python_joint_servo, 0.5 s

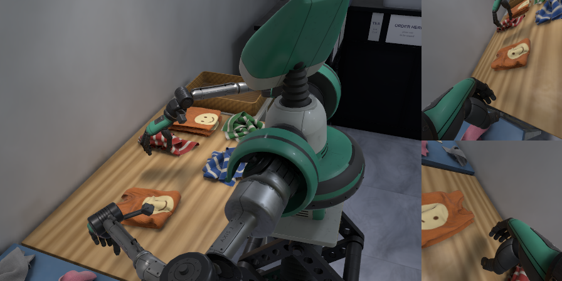R joints 55 56 -59 105 60 -56 15, 532 -186 122, 0 0 -100, 87 50 0, 50, tips 15 14 124, 21 79 125, 4 80 126, -12 80 122, -27 82 109. L joints 52 82 -62 116 89 -43 -17, 438 264 122, 0 0 -100, -70 72 0, 24, tips 15 -27 124, 21 -66 125, 4 -66 125, -12 -67 122, -28 -69 110. Torso joints 280. Base. Camera -108 918 978, 31 -78 -55, -94 -35 -3
right.servo_j([0.964, 0.983, -1.024, 1.827, 1.048, -0.975, 0.262])
right.gripper.move(0.050)
right.move_thumb(0.015, 0.014, 0.124)
right.move_index(0.021, 0.079, 0.125)
right.move_middle(0.004, 0.080, 0.126)
right.move_ring(-0.012, 0.080, 0.122)
right.move_little(-0.027, 0.082, 0.109)
left.servo_j([0.902, 1.427, -1.080, 2.028, 1.549, -0.753, -0.297])
left.gripper.move(0.024)
left.move_thumb(0.015, -0.027, 0.124)
left.move_index(0.021, -0.066, 0.125)
left.move_middle(0.004, -0.066, 0.125)
left.move_ring(-0.012, -0.067, 0.122)
left.move_little(-0.028, -0.069, 0.110)
torso.move(0.280)
base.move(0.000, 0.000, 0.000)

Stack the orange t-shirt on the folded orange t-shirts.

right.servo_j([0.966, 0.955, -1.031, 1.813, 1.035, -0.977, 0.262])
right.gripper.move(0.052)
right.move_index(0.021, 0.080, 0.126)
right.move_middle(0.004, 0.080, 0.125)
right.move_ring(-0.012, 0.081, 0.122)
left.servo_j([0.910, 1.366, -1.082, 2.018, 1.475, -0.773, -0.222])
left.gripper.move(0.045)
left.move_thumb(0.015, -0.015, 0.124)
left.move_index(0.021, -0.079, 0.125)
left.move_middle(0.004, -0.079, 0.125)
left.move_ring(-0.012, -0.079, 0.122)
left.move_little(-0.028, -0.081, 0.110)
